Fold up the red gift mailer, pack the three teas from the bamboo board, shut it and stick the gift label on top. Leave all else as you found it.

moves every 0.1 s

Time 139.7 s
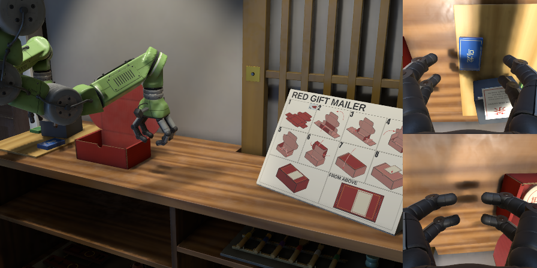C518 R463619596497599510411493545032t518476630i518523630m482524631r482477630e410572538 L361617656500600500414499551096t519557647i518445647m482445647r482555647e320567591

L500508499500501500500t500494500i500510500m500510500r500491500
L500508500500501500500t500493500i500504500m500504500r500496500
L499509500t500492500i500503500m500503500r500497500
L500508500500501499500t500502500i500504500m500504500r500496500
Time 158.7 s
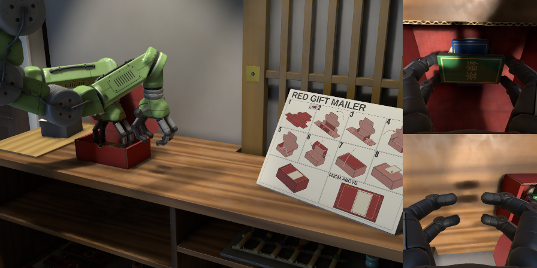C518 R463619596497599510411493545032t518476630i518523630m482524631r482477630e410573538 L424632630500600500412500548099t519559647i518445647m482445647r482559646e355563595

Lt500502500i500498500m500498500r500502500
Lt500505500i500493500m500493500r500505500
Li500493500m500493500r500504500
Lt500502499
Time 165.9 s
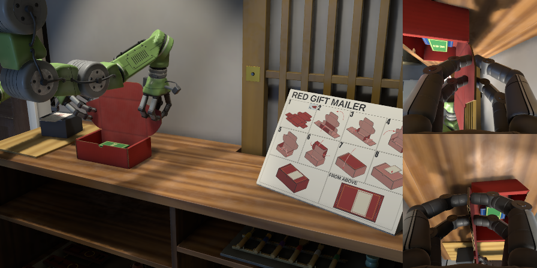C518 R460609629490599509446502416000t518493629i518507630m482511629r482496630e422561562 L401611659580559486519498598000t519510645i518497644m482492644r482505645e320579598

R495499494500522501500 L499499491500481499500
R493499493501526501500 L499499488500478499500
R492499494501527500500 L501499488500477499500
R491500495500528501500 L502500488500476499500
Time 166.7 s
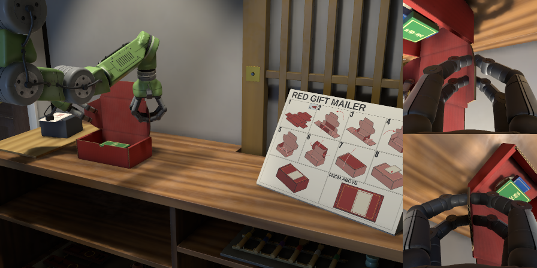C518 R455610625499599514401501485000t518493629i518507630m482510629r482495630e415564554 L402611652569559541449499586000t519511645i518497644m482493644r482506645e307583571

R487499501500532501500 L508499488500472499500m500519490
R487499502500532500500 L509499489501472500500
R488500502501531500500 L510499490501473499500
R489500501503528500500 L509499490503476497500
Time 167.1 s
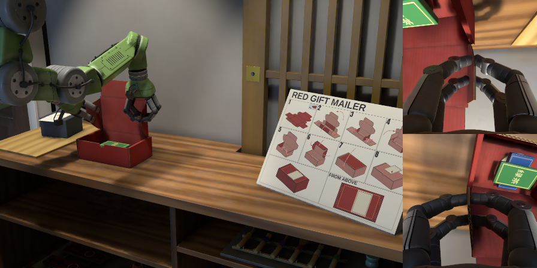C518 R451610626505599514405500531000t518493629i518507630m482509629r482494630e410563552 L404611649548558566419500559000t519510645i518497644m482494644r482507645e307583571

R489501499506523499500t501508494i500482487m500489493 L507501490506480496500m500518490r500473484
R489503497509518497500 L505503490509485494500
R489505494512512495500 L502505489512490492500
R490507492516506492500 L499507489515495491500
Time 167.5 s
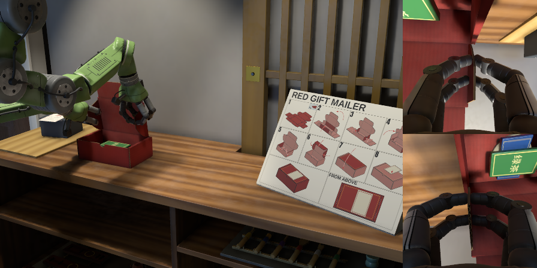C518 R448611624515595527415499553000t519493629i518507630m482509629r482494630e404567543 L405613646537544582409501541000t519510645i518497644m482494644r482507645e309586572

R491509490518502491500 L497509489518498490500
R492510490517499490500 L497511490518501490500
R493511491517498490500 L497511491518502491500
R494512492516498490500 L497512493517502492500
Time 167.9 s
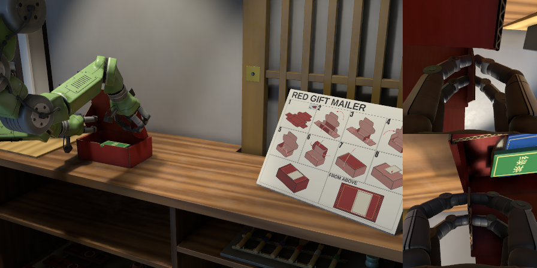C518 R446615621527582549415497553000t519493629i518507630m482509629r482494630e395575525 L403617643541517590409503541000t519510645i518497644m482494644r482507645e304590571

R495510493514499491500 L499510493515502493500
R496505495508499495500 L500506495509502495500
R497502498
hold
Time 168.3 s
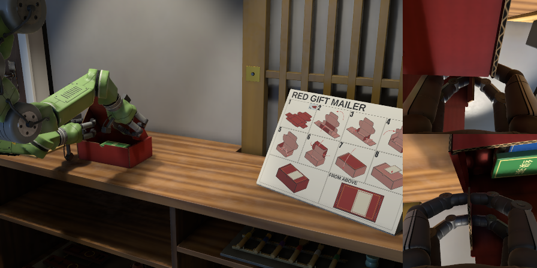C518 R446617620532576557415497552000t519493629i518507630m482508629r482494630e390577516 L403618642543505590410504543000t519510644i518497644m482494644r482507645e304592571

hold
Rt500505497i500487492m500493496r500512493
Rt500501499i500497498m500498499r500503498
Rt500499500i500501500m500501500r500499500
Rt500499500i500502500m500502500r500499500
Rt500498500i500502500m500503500r500499500 Lr500472483
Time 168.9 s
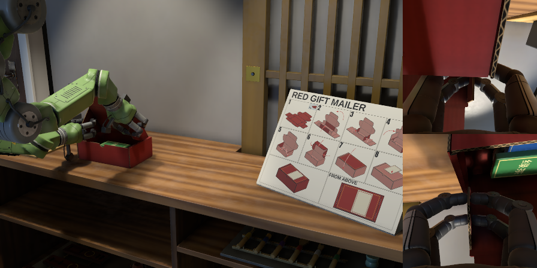C518 R445616620532575557415497552001t519491630i518508630m482509629r482492631e390577516 L403618642543505590410504543000t519510644i518497644m482494644r482507645e304592571

Rt500498500i500503500m500503500r500498500 L501500499501500501500
Rt500493500i500508500m500507501r500492500
Rt500491500i500509500m500507501r500489499
Rt500491500m500505501r500490499
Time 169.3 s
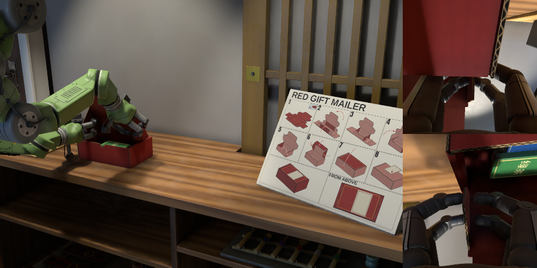C518 R445617620532575557414497552015t519484630i518515630m482515630r482485631e390577516 L403618642543506590410503543000t519510644i518497645m482494644r482507645e304592571

Rt500494501r500496500
Rr500500501
Rt500502501
Rt500504500
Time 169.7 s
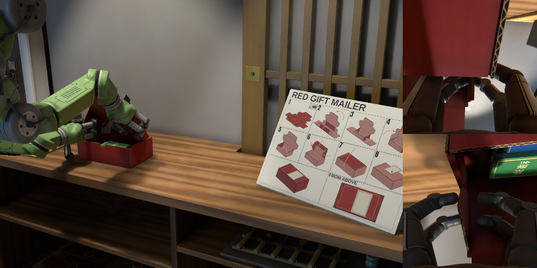C518 R445617620532576557414497551024t519478631i518518630m482517630r482481631e390577516 L403618642543506590410503543000t519510644i518497645m482494644r482507645e304592571

Rr500501500
hold
hold
R498496496499500500500t499497500i500504501m500505501r500496500
R493487488496500502500t499490500i500510501m500511501r500490500
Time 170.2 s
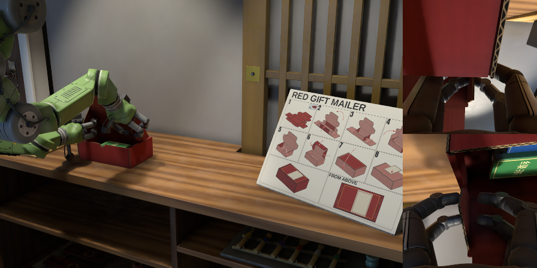C518 R445616619532576557414497551022t519481631i518519630m482518630r482481631e390577516 L403618642543506590410503543000t519510644i518497645m482494644r482507645e304592571

R488479480492499504500t500485501i500512501m500513501r500488500
R487474478487497505500t500490501i500509500e502490505
R488473479483494506500t500497500e508492516
R489471482479491506500e513488526 Le501499500
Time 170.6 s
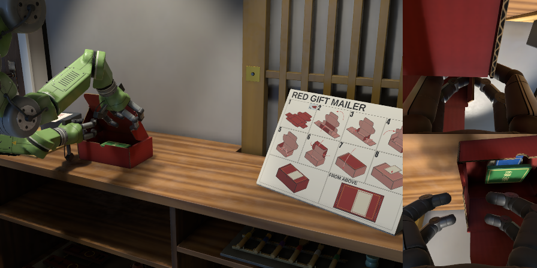C518 R440607610524586544412500548046t518468632i518530631m482530631r482470631e390573517 L403618642543505590410503543000t519510644i518497645m482494644r482507645e304592571

R489469486479487504500t500501499e516486530 Le500501500
R490468493484483500500e514491527
R490467499490479495500e510496521
R489466505496476491500e506498514
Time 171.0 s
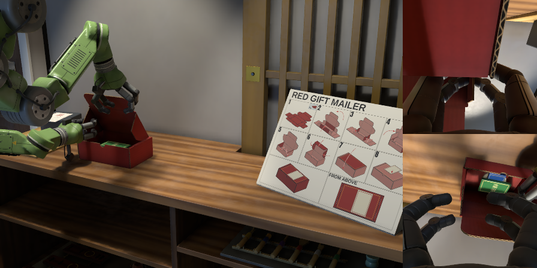C518 R435594606517594528404510525046t518469631i518531631m482531631r482469631e395570527 L403618642543506590410503543000t519510644i518496645m482494644r482507645e304593571

R489468510500474490500e504498510
R489474515500473490500e504497512 Lt499487493i500524485m500518490r500472482
R489480519498473490500e506496517
R489487524496473491500e507496524 Le500497500
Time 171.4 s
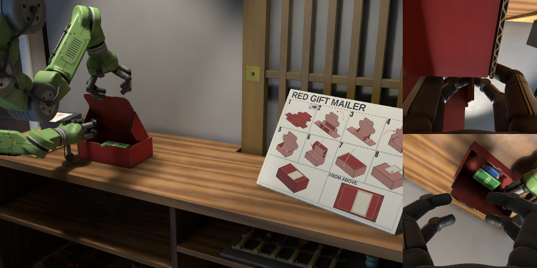C518 R431582613519592534404525486046t518469631i518531631m482531631r482469631e397569532 L403618642543506590410503543000t518510644i518496645m482494644r482507645e304593571

R489492529494473492500e507494529
R489495531493473493500e506492531
R489497531493473493500e505493532
R489497531493473492500e504493532
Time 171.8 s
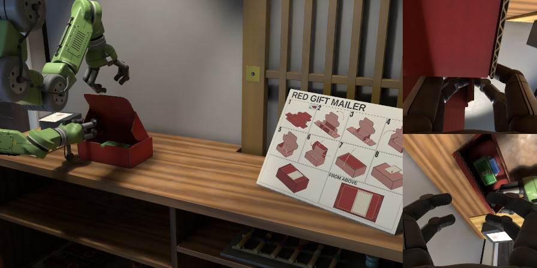C518 R426580626516594532421531447046t518469631i518531631m482531631r482469631e400566545 L403618642543506590410503543000t518510644i518496645m482494644r482507645e304592571

R489497531493473492500
R489496531493473492500
R490496527494476493500
R494497514497486496500
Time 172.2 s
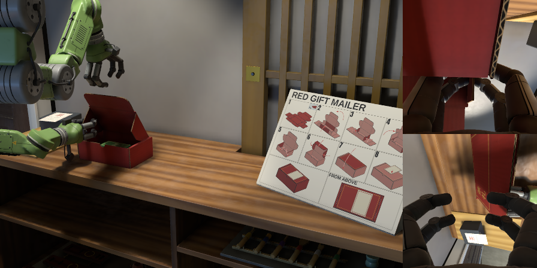C518 R422579639515595527452531418046t518469631i518531631m482531631r482469631e401562559 L403618642543506590410503543000t518510644i518496645m482494644r482507645e304592571

hold
hold
hold
R500500499
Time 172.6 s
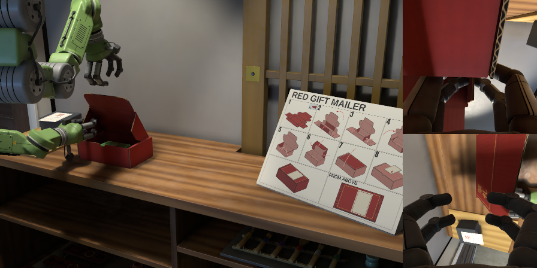C518 R421579640515595527455531416046t518469631i518531631m482531631r482469631e401562560 L403618642543506590410503543000t518510644i518496645m482494644r482507645e304592571

hold
R499509498496500503500
R499521495490499506500e503487501 Le500501500
R498526492487499507500
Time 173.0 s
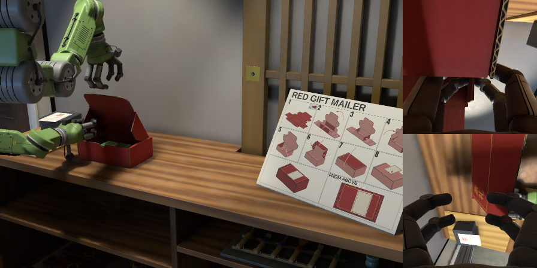C518 R421583639511597520454523414046t518469631i518531631m482531631r482469631e401560560 L403618642543506590410503543000t518509644i518496645m482493644r482507645e304593571

R496524489488500506500
R494520486491500505500 Lt500487494
R492519484493500504500
R493520486495500503500m500499500
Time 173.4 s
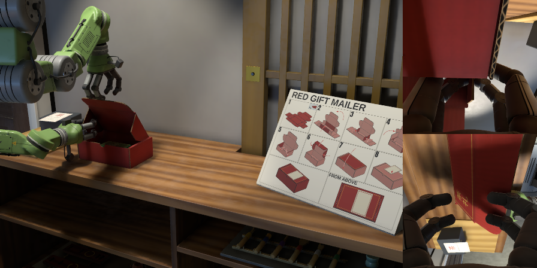C518 R418592634503600505453506412046t518469631i518531631m482531631r482469631e402557560 L403619642543506590410503543000t518509644i518496645m482493644r482506645e304593571

R495521489496500502500m500500499
R496522492
R497522495e498511492 Le500501500
R499522498503500498500i500501501e497513489
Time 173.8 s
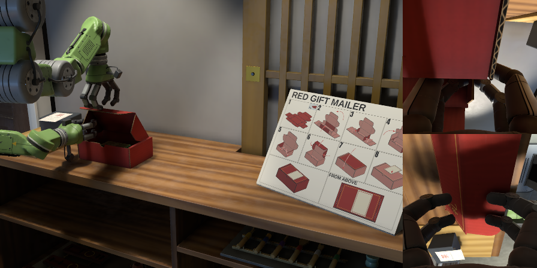C518 R417601630501600501453501412045t518469631i518530630m482530629r482469631e401560557 L403619642543505590410503543000t518509644i518496645m482493644r482506645e304593571

R501520500506500497500e497520488 Le499500500
R501514500506499497500m500500502
R500507500i500502502m500501502
hold
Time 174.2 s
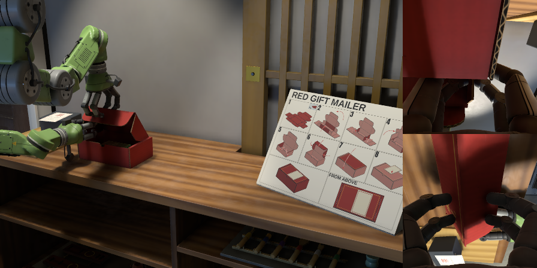C518 R417606631504600507454508412046t518469631i518530630m482530630r482469631e400565554 L403619642543505590410503543000t518509644i518496645m482493644r482506645e304593571

Ri500502502
Lt500489494i500523486m500516491r500474484
Lt500495498i500511495m500508497r500488494
Lt500501500i500500501m500500501r500500501
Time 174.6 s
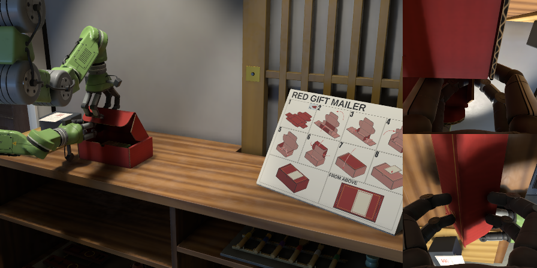C518 R417606631504600507454508412047t518469631i518531631m482531631r482469631e400566554 L403619642543505590410503543000t519510644i518496645m482493644r482507645e304593571

Li500499500m500499500r500501500
Lt500501499i500499499m500499499r500501499
Lt500502500i500498499m500498499r500501499
Lt500503500i500497500m500497500r500502500
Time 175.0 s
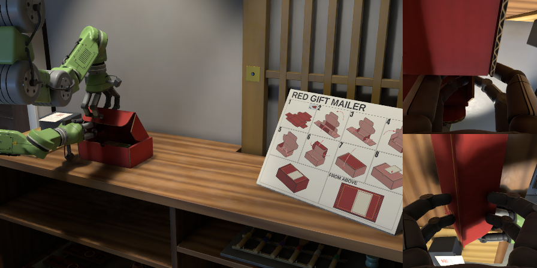C518 R417606631504600507454508412047t518469631i518532631m482531631r482469631e400566554 L403618642543505590410503543003t519513645i518493645m482491644r482509645e304593571

Li500498500r500502500
Lt500501500i500498500r500502500
Lt500500501i500493500m500497501r500505500
Ri500499500 Lt500501502i500492501m500496502r500505501
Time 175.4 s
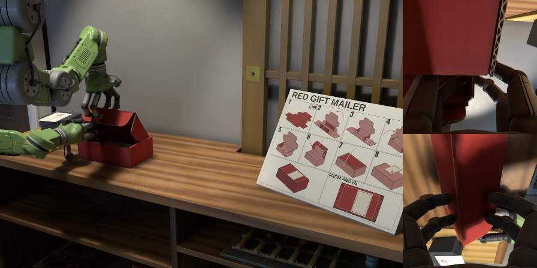C518 R417606631504600507454508412047t518469631i518532631m482531631r482469631e400566554 L403618642543505590410503543010t519514645i518489645m482488645r482513645e304593571

Lt500502501m500495501r500505501
Lt500501501i500499501m500498501r500501501
L498499496t500496501i500503501m500503501r500496501
L496498492t500496500
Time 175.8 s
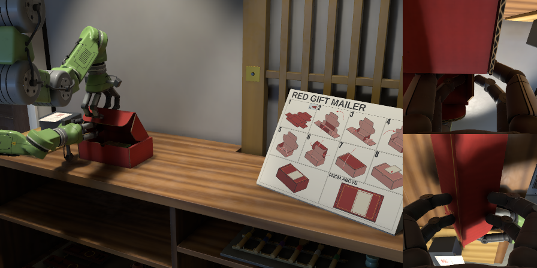C518 R417606631504600507454508412047t518469631i518532631m482531631r482469631e400566554 L403618641543505590410503543011t519514647i518486647m482486647r482514647e304593571

L492497483499500500500t500495500i500505500m500504500r500495500
L487496473498500501500t500494500i500505500m500506500r500494500
R500500499 L480495477494502501500t500499500i500505500r500494500
Ri500499500m500500499 L474493491488505501500i500505500m500505500r500499500
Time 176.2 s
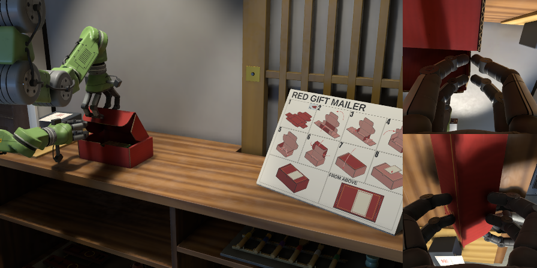C518 R417606631504600508454508412047t518469631i518531631m482531631r482469631e400566554 L396617632545512588411505545002t519510647i518492647m482490647r482508647e296591570

L470493509482508501500t500498499i500502499m500503499r500496498
Ri500499500 L467494523478510501500t500491497i500508496m500511495r500490495
L473493524479510500500t500490497i500509495m500510495r500489495
L486493519484508499500t500492497i500509495m500510495r500489495
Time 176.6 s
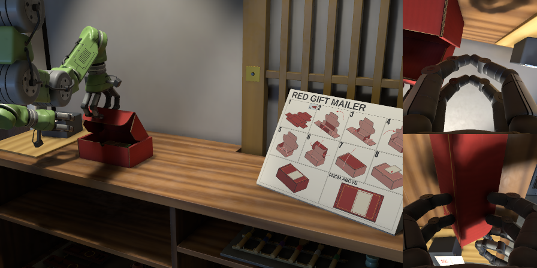C518 R417606631504600507454508412047t518469631i518531630m482531630r482469631e400566554 L385615640556537574417519553000t519506646i518494646m482494646r482505646e282583559

Rm500500501 L495495516487507500500t500492497i500511495m500512495r500488495
L497498516487506501500t500494497i500508496m500508496r500491496
L501500518485507501500t500499499i500502499m500503499r500497499
Ri500498500 L507502519483508501500
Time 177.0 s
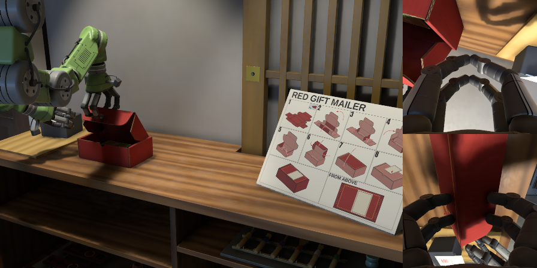C518 R417606631504600508454509412047t518469631i518531630m482531631r482469631e400566554 L384615648562552559422530555000t519506646i518494646m482493646r482505646e291577555

L512503519481510500500
L514504522478511501500
L515504526475512501500
L516504529473513501500
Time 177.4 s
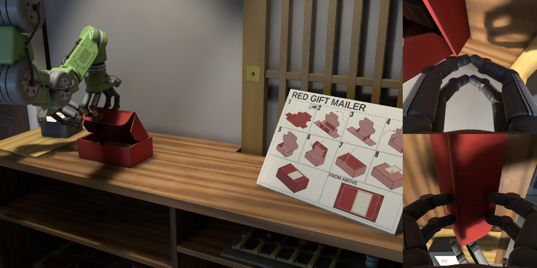C518 R417606631504600508454509412047t518469631i518531630m482531631r482469631e400566554 L391618658569566528431548554000t519507646i518493646m482493646r482506646e306578570

Rm500499500 L516504529472513502500m500503498r500497498
L515504527474512502500
L513504525477511502500
L512504522479510502500
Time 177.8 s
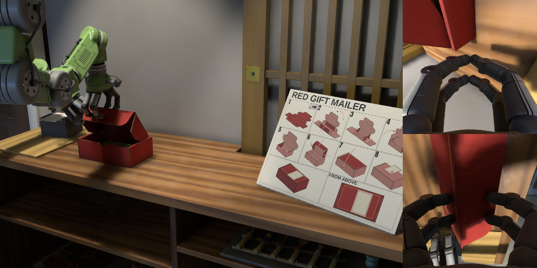C518 R417606631504600508454509412046t518469631i518531630m482531631r482469631e400566554 L397620668569571490439566545000t519507646i518493646m482493646r482506645e321571601

L511503519482508502500r500497499
L511503517484507501500
L512503514485507501500i500503499
L517504507488506501500
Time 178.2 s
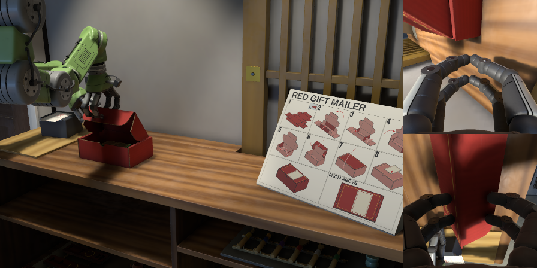C518 R417606631504600508454509412046t518469631i518531630m482531631r482469631e400566553 L402622674566566465443575534000t519507646i518493646m482493646r482506646e330560626

Rr500501499 L523506501491504501500t500497499
L530509490495502501500
Ri500499501 L536510479498501501500
L538513473
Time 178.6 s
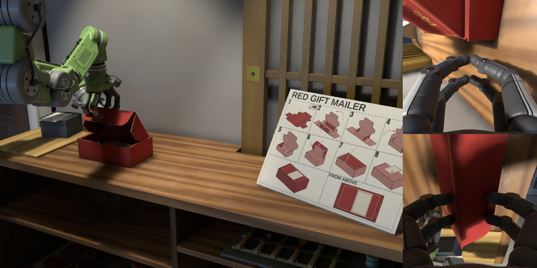C518 R417606631504600508454509412046t518469631i518531630m482531631r482469630e400566553 L416627669564564457443577530000t519506646i518493646m482493646r482506646e341554634

L538512473
L527510474e508525478
L512506477e497532474
Rm500501500 L502503483m500504499e494521482
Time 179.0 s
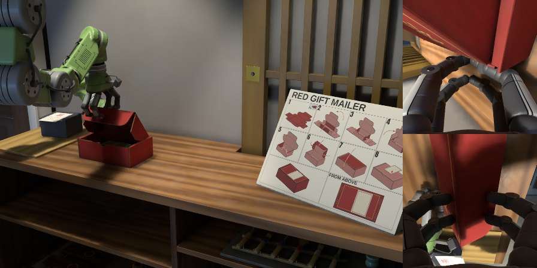C518 R417606631504600508454509412046t518468631i518531631m482530631r482469630e400566554 L425631659564564458443576530000t519506646i518493646m482493646r482506646e345562626

Le498505493
hold
Rr500500501 Lt500494497i500509496m500509496r500491496
Lt500491495i500514493m500514493r500486493
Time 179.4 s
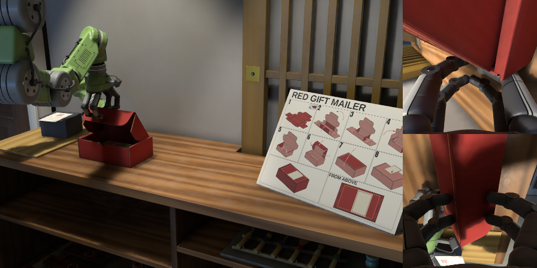C518 R417606631504600508454509412046t518469631i518531631m482531631r482469631e400566553 L425631658564564458443577530000t519506646i518494646m482494646r482505646e344564624

Lt500492496i500512494m500512494r500488494
L499498498t500492497i500512495r500488495
L498497497m500512495
hold
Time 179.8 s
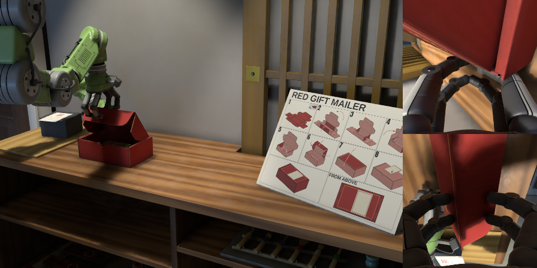C518 R417606631504600508454509412046t518469631i518531631m482531631r482469631e400566553 L425631658564564458443577530000t518506646i518495646m482494646r482505646e344565624

Lt500490495i500514493m500515493r500485493
Ri500499500 L499499498t500488494i500517491m500518491r500482491
Lt500486493i500520489m500521489r500480489
R500500499501500500500i500498500m500498500r500502500 Lt500483491i500523486m500524486r500476486
R499506500509501496500r500502499 Lt500481489i500526484m500527483r500474483
R499513499518501490500t500504499i500492498m500493498r500507497 L498499499m500527484r500474484
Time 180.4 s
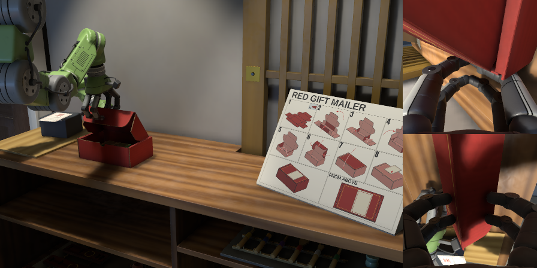C518 R417608632508598516454518413045t518469631i518530630m482530630r482470630e399568551 L425631658564564458443577530000t518505646i518495645m482494646r482504645e343565624

R498517497522500488500t500506498i500489496m500490496r500510496
R498518495522500488500t500502499i500495499m500496499r500505499 Lt500482490
R497519494518500490500i500498500
R497519494513500493500r500501501
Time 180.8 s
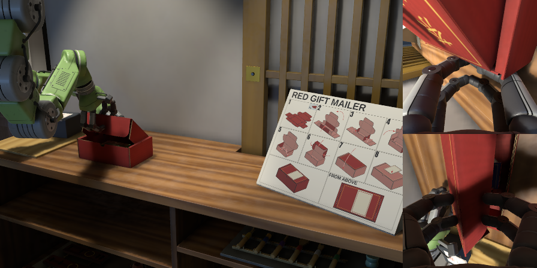C518 R417614630522588542458548423037t518472630i518525628m482525628r482474629e395581532 L425631658564564458443577530000t518505646i518495645m482494646r482504645e343565624

R497518495509499495500t500501500
R497518494506499496500t500501500m500500499r500500499
R497516493501500499500i500501500m500501500r500500499
R497513493495500503500
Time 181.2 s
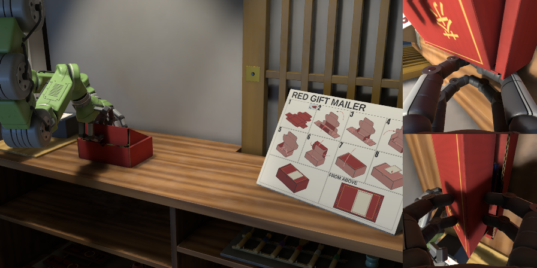C518 R416621628525585547460553425040t518471629i518527629m482527629r482473628e394584523 L425631658564564458443577530000t518505646i518495645m482494646r482504645e343565624

R497510494486500507500
R497506494479500511500i500498499
R497504495475500514500m500498499
R497504495473500514500 Lt500483491i500524486m500525486r500476486
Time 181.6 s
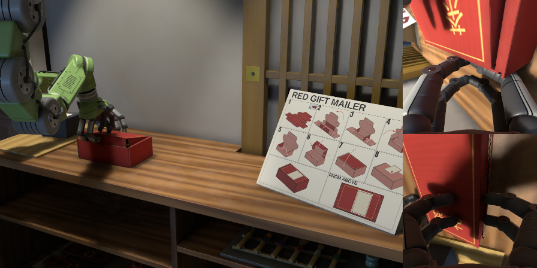C518 R414624625510598519454521414039t518471630i518526629m482526629r482473628e396579536 L425631658564564458443577530000t518505646i518495645m482494646r482504645e343565624

R498504495474500514500t500502500 Lt500487493i500519489m500520489r500480489
R498505495475500513500 Lt500485492i500522487m500523487r500478487
R498506496481500510500 Lt500483490i500525485m500526485r500475485
R499506497489500506500 Lt500482490i500526484m500527484r500474484
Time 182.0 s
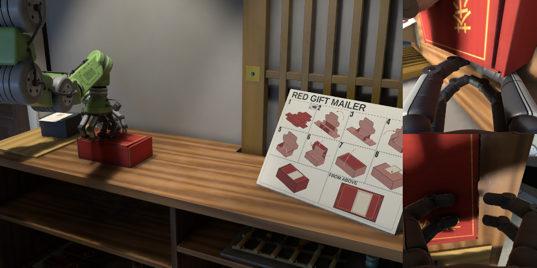C518 R413626623494599487454486412037t518473629i518526629m482526628r482473628e401570555 L425631658564564458443577530000t518505646i518495645m482494646r482504645e343565624

R499505496495500503500
hold
R499501498 Lt500487493i500519489m500520489r500481489
Lt500494497i500509495m500510495r500490495
